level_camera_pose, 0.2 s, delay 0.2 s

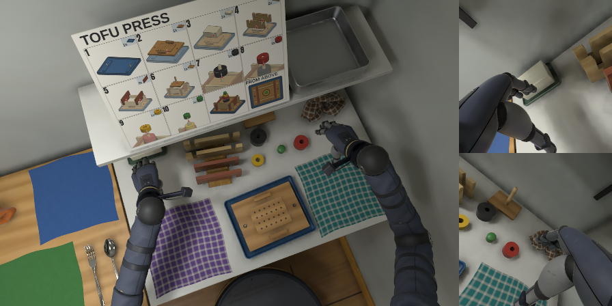R 303 1005 328, 0 100 0, -33 0 94, 96, tips 15 -12 123, 21 106 124, 4 106 125, -13 107 122, -28 104 102. L -224 1090 252, -4 99 12, 33 13 -93, 93, tips 15 8 124, 21 -98 127, 4 -102 125, -12 -103 122, -28 -101 104. Base. Camera 1180, 1 96 30, 100 -1 0
R576751332500600500467500594096t500500500i500500500m500500500r500500500l500500500 L444773313496599512533513407093t500500500i500500500m500500500r500500500l500500500 B500500500

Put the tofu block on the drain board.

L435775332497599510533511406092t500497501i500496499m500501500r500501500l500500501
